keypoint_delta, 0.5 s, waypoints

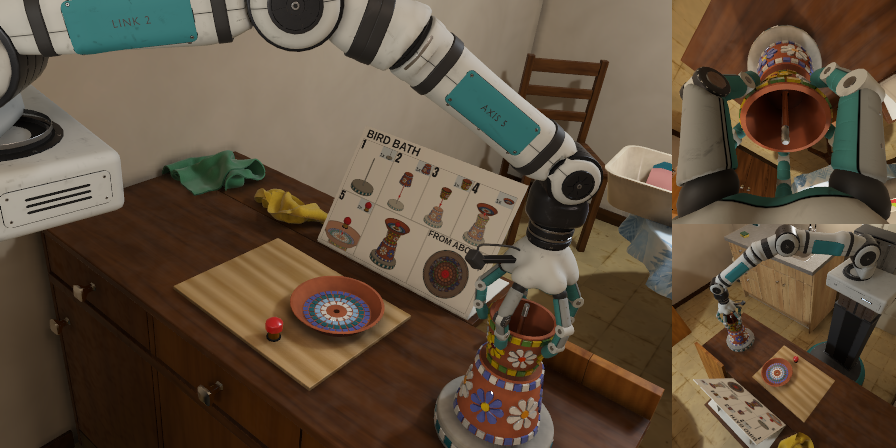R 325 566 724, 0 100 0, 73 0 68, 96, tips 0 -55 146, 56 -17 147, 34 47 147, -33 44 147, -52 -16 147. Base. Camera 1591, 4 50 87, 100 -8 0

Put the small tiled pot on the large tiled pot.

R499433501487501486514501514t500488500i510496499m507509499r493510498l488496498 B500500500
